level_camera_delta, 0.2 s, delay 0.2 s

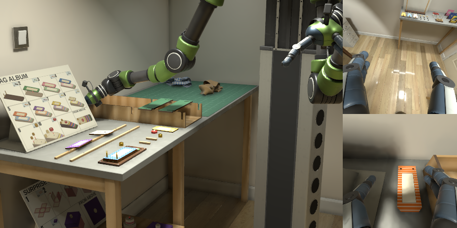R -436 494 2118, -75 57 34, 36 -9 93, 104, tips 0 -61 145, 12 60 147, -12 60 147. L 348 151 1116, -32 57 -76, -93 -1 38, 126, tips 0 75 145, 12 -74 147, -12 -74 147. Base. Camera 547, 0 24 97, 100 0 0

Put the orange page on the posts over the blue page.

R500509500498501501501t500500500i500500500m500501500 L500500500 B500500500
